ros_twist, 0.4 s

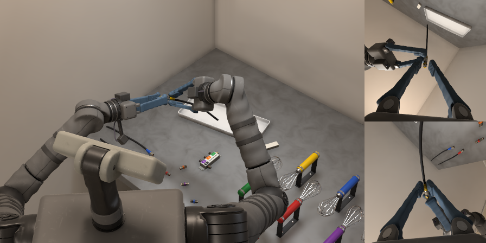R 663 -140 273, 53 65 -55, -77 9 -64, 9. L 644 -96 291, 55 -79 -26, 71 61 -37, 20. Camera -781 -170 1515, 73 0 -68, -3 -100 -4

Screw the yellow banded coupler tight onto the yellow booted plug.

right_twist: {linear: {x: 0.000, y: 0.000, z: 0.000}, angular: {x: 0.00, y: 0.00, z: 0.00}}
right_gripper: {position: 0.000}
left_twist: {linear: {x: 0.008, y: -0.004, z: 0.007}, angular: {x: 0.39, y: 0.33, z: -0.18}}
left_gripper: {position: 0.020}
